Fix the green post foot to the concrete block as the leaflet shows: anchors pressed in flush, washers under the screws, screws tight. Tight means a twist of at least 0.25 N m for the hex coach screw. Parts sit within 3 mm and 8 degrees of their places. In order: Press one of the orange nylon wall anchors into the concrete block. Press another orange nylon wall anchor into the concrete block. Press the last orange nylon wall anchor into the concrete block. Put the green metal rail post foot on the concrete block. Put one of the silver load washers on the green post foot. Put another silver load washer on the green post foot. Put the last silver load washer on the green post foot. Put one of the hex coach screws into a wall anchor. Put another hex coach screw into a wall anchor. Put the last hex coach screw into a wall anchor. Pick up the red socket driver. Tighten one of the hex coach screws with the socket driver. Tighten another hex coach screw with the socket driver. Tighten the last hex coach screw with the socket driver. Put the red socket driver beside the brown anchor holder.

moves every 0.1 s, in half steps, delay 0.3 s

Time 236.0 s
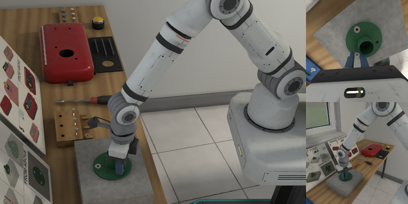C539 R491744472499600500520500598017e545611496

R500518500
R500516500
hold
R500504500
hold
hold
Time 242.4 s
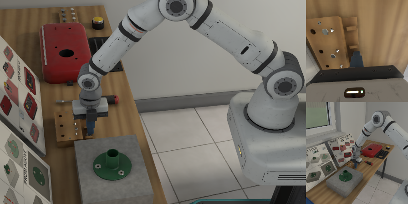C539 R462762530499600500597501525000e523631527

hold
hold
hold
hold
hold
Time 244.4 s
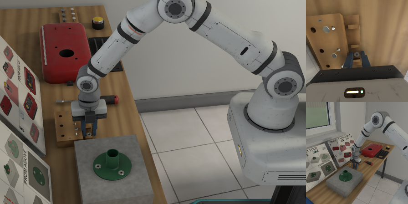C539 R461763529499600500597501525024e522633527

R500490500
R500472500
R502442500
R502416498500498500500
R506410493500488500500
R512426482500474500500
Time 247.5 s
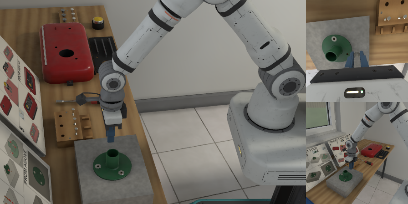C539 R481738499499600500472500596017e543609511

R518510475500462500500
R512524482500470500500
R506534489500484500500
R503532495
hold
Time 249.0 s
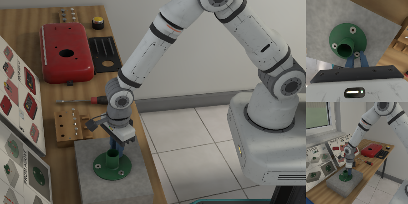C539 R486746490499600500435499576017e541612505

hold
hold
R500500500500500500510
R500500500500500500506
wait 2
R500490500
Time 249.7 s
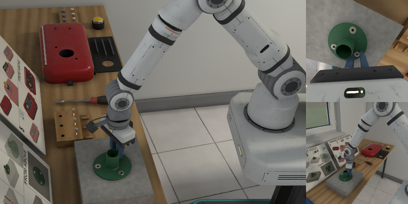C539 R487747490499600500435499576017e540612505

R500474500
R499458504500502500500
R496446507500504500500
R480454518500508500500
R457476536500516500500
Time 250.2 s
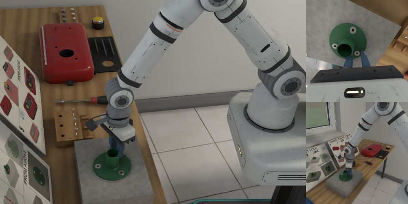C539 R486744490498600500435499576023e541611505

R437500554500522500500
R424514567500526500500
R419516570500530500500
R417518572500530500500
R417518570500530500500
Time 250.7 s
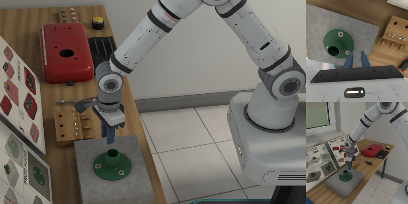C539 R477738499499600500445499583023e542610510

R419518570500530500500
R432524559500526500500
R452536543502518502500
R472542525502510502500
R488542510
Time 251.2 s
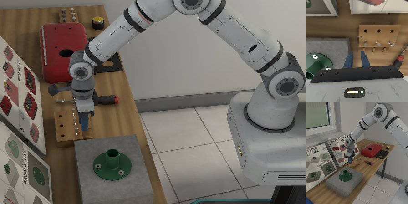C539 R456742516499600500469500595023e530622519

R495532503
hold
hold
hold
hold
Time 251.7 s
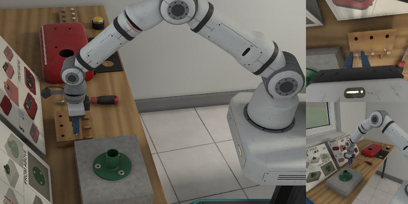C539 R451752521499600500475499597023e523631522

R500500500500500500477
hold
hold
hold
hold
hold
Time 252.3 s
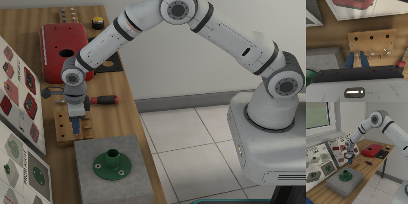C539 R451752521498600500475499597019e523631522

R502496500
R502486500
R500472500
R500456500
R500446500
R502448500
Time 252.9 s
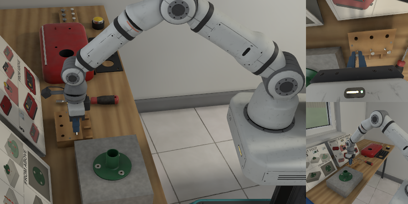C539 R451751521498600500475499597008e523630522

R502462500
R500480500
hold
hold
hold
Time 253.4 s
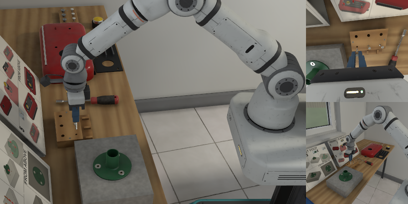C539 R451739521498600500475499597008e527624522

R502482498
R503466495500498500500
R510450484500494500500
R517448471500488498500
R528452447498480498500
R539460425498472498500
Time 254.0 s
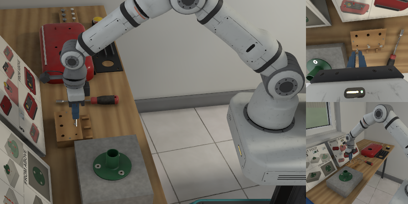C539 R451735521498600500474499597008e529622522

R546468410498468500500
R550470404500466500500
R550472404498466500500
R549472406498466498500
R546474410498466498500
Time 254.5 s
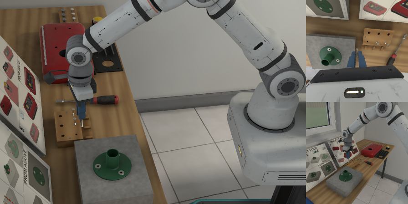C539 R459724506499600500457500590008e537614515

R543480417498470498500
R534506438498478500500
R521534462498486500500
R508556483498492500500
R501562494
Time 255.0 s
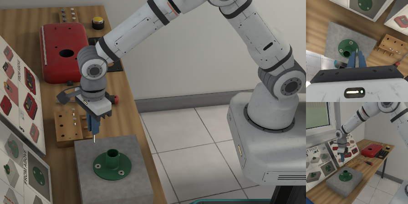C539 R471718483500600499433501574008e546608505

R500554498
R500538500
R500518500
R502506500
hold
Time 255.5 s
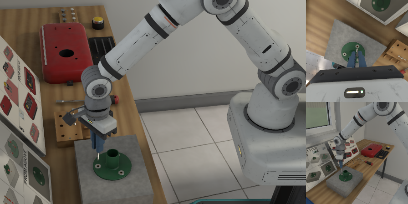C539 R474730478501600498428502569008e542612502

hold
hold
R500508500
R500518500
R500526500
R500530500502500500500
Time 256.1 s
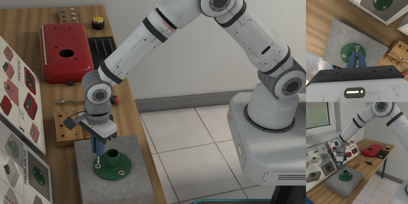C539 R474732478500600498428502569008e541613501

R500534500
R500536500
R500534500
R500528500
R500516500
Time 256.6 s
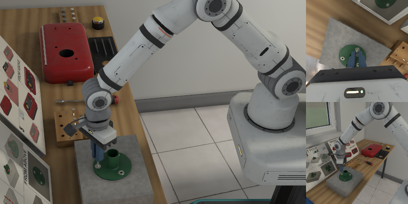C539 R474739477500600499428501569008e538616500

hold
hold
R500506500500500500510
R500506500500500500506
hold
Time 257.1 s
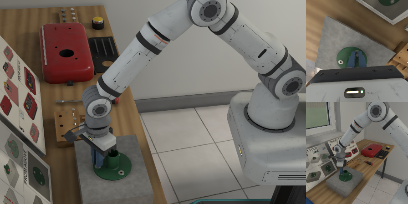C539 R474744477500600499428501569008e536619499

hold
R502488500
R500474500
R500450502
R500426502
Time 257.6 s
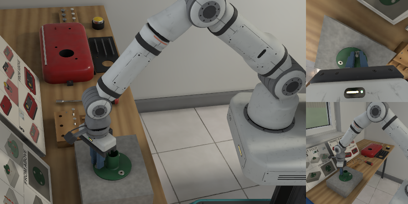C539 R474745477500600499428501569014e535619499

R495426515500504500500
R486450534500510500500
R473484560500516500500
R462506580500522500500
R457518593500526500508
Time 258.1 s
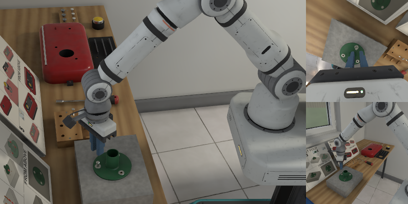C539 R473731479500600499429501570014e541613502

R456524599502528500500
R456524599502528500500
R454522598502528500500
R454522598502530500500
R456524599502530502500
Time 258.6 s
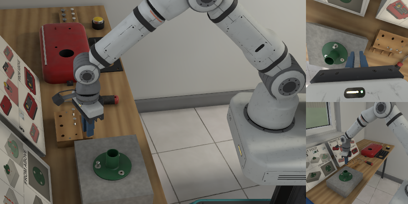C539 R463733501500600499445500583020e536615511

R457526593502526502500
R461528586502524502500
R469536567500520500500
R480546543500512500500
R491548521502506500500
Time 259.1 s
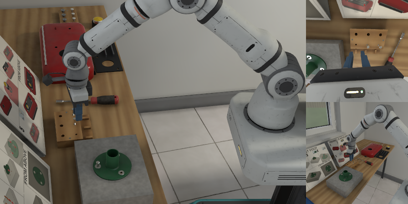C539 R453739523499600500465500594022e528623523

R497544505
R500532500
R500516500
hold
hold
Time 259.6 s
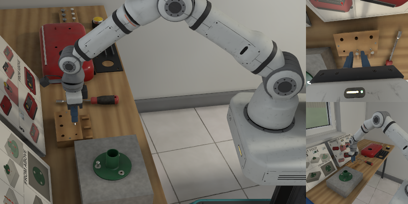C539 R448750533499600501475499597022e522632528

hold
hold
R500500500500500500477
hold
hold
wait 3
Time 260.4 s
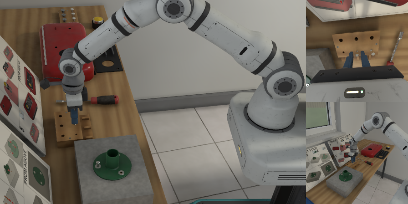C539 R448752533499600501475499597020e521634528

R502492500
R502480500
R500462500
R500448500
R500446500
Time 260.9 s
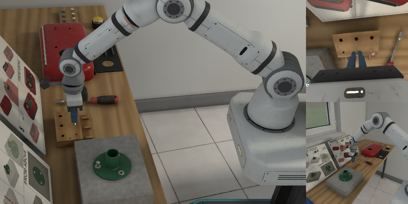C539 R448752533499600501475499597008e521633528

R502454498
R500472500
R500486500
hold
hold
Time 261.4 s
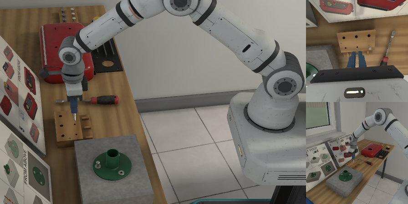C539 R448740533499600501475499597008e525627528

hold
R500482500
R502462498
R508434492500502500500
R517420479498504500500
R530422457498510500500
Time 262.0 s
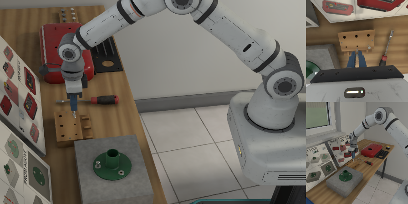C539 R448738533499600501475499597008e526626528

R545438436498514500500
R559464419498518500500
R565482410498520500500
R567494408498520500500
R565496408498520498500
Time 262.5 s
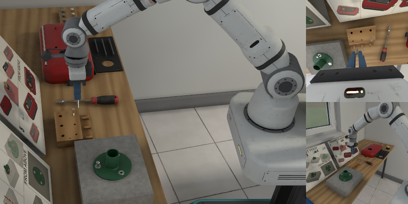C539 R454721525499600500481500598008e535615524

R565494408498520498500
R565494408498520498500
R567494408496520499500
R567494408496520499500
R565494410498520500500
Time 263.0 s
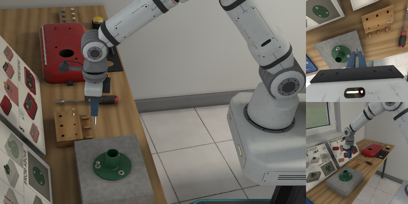C539 R468718504499600499496501600008e547606514

R562498413498518498500
R548518431498514498500
R533540452498510500500
R516560475498506500500
R506566491
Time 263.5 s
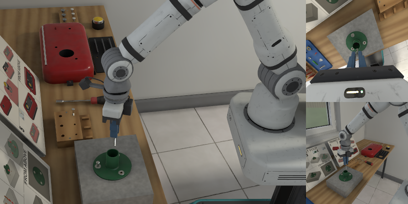C539 R487717479499600498515502599008e556600505

R500556500
R500540502
R500520500
hold
R500500502
